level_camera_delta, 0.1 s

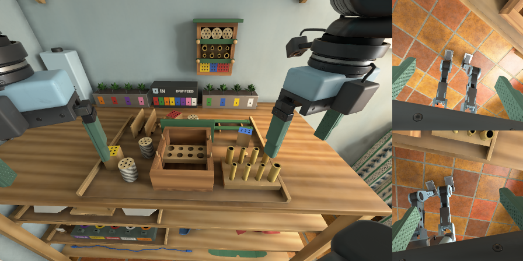R 178 176 209, 0 100 0, 93 0 37, 110. L -200 173 154, 0 100 0, 93 0 37, 110. Base. Head -22 37. Camera 459, 0 60 80, 100 0 0

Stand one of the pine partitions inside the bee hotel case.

hold
